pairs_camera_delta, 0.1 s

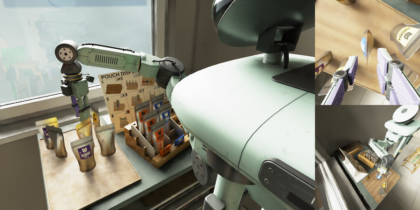R -304 36 766, 0 88 47, 86 25 -45, 31. Base. Camera 585, 0 -88 -48

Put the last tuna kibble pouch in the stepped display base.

position x=+1 y=+7 z=+4 | base forward=+0 left=+0 turn_left=+0.0
